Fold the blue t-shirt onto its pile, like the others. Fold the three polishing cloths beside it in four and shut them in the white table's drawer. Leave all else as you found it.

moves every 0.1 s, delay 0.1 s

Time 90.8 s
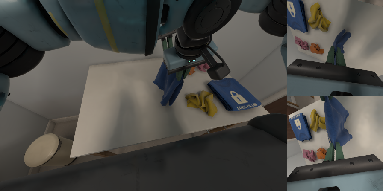C555 R525566347530593482406526478007e570512309 L532564316520594528405525484007e445517287 E489554

hold
L500500500500499500500
hold
hold
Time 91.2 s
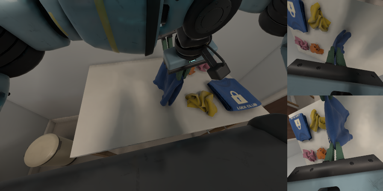C555 R525566347530593482406526478007e570512309 L532564316520594528405525484007e445517287 E489554

R498504499 L498504499
R496509498 L496508497
R492514497 L493512496
R489516497 L489515496501500499500
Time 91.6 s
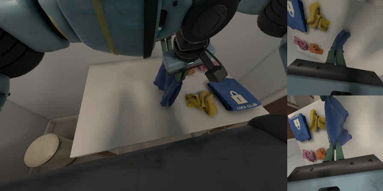C555 R525568347530593482406526478007e570513310 L531566315520594528405525483007e444518287 E489554

R486515497 L485515496
R484513496 L483513496e482501500
R482511496e485502501 L482510496
R481509496 L481509496
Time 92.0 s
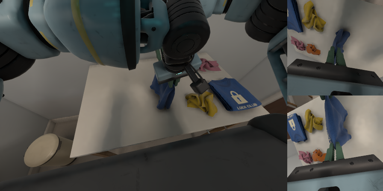C555 R519574345530593482406526478007e566516311 L525572313521593529405526484007e437520288 E489554

R481508497 L481509496
R481510497 L482510496
R482511496 L482511496
R483512496 L483513496
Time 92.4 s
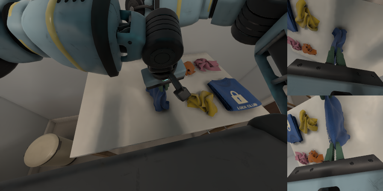C555 R510578344530593482406526478007e558517312 L517576312521593529405526484007e429521287 E489554

R484513497 L484513496
R484515497 L484514496
R485515497 L484515497
R485515497 L486515497
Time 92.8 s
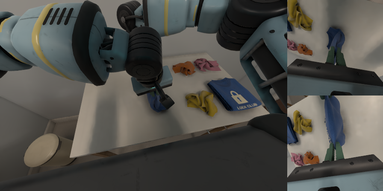C555 R503584342530593482406526478007e552521312 L509582310521593529405526484007e421524287 E489554

R488511499 L489512497
R492508499 L492508498
R496505499 L496504499
hold
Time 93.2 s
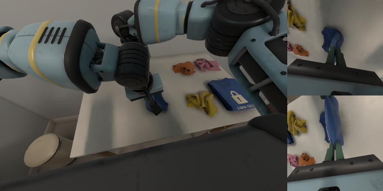C555 R498589341530593481406526478007e547525313 L504587309521593529405526484007e417527287 E489554

L500500500
hold
hold
B500504500
B500510500
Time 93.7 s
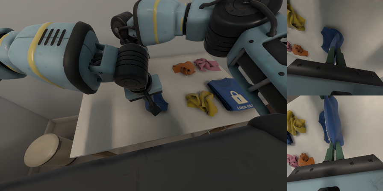C555 R497590341530594482406526478007e547525313 L504588309521593529405526484007e416527286 E489554

B500518500
B500525500
B500529500
B500530500
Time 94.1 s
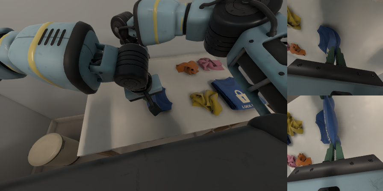C555 R497590341530594482406526478007e549525313 L504588309521594529405526484007e418527287 E488554

B500528500
B500525500
B500519501
B500511500
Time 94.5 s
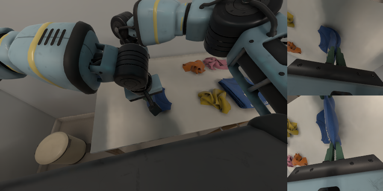C555 R497590341530593482406526478007e549525313 L504588309521593529405526484007e418527287 E489554

hold
hold
hold
hold
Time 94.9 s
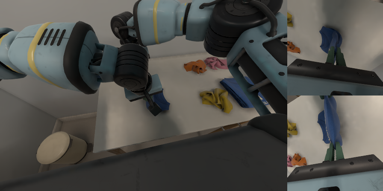C555 R497590341530594482406526478007e547525313 L504588309521593529405526484007e416527286 E489554

hold
hold
hold
hold
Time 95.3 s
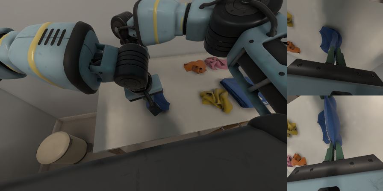C555 R497590341530593482406526478007e547525313 L504588309521593529405526484007e416527287 E489554

R496503499 L496503499
R492506498 L492506498
R487510498 L487510497
R484512497500500501500 L485513496500500501500
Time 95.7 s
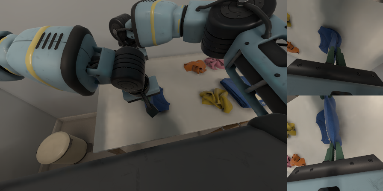C555 R495592340530594482406526478007e546526313 L501590309521593529405526484007e415528286 E489554

R483514497 L483515496
R484514497500500501500 L484515496499500501500
R485515497 L484515495499500501500
R485515497500500501500 L485515496
